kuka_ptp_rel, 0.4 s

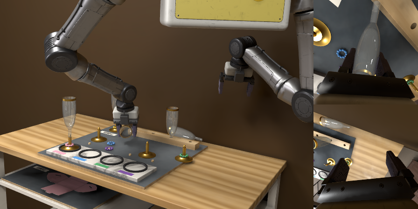R joints -3 15 -23 129 5 -105 37, 359 -166 1115, 29 0 -96, -14 -99 -5, 94. L joints 34 39 -77 84 42 -53 44, 447 231 919, 18 -9 -98, -17 -98 6, 49. Torso joints 730. Base. Camera -977 247 1379, 97 -9 -23, -8 -100 3

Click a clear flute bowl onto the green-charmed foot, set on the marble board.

R: PTP_REL {A1 -0.12, A2 0.04, A3 -0.01, A4 -0.11, A5 -0.03, A6 0.23, A7 0.01}
L: PTP_REL {A1 1.94, A2 -2.53, A3 0.13, A4 1.76, A5 13.48, A6 -11.19, A7 3.42}
L: GRIP(39.5)
SET_torso({t1 1.2})
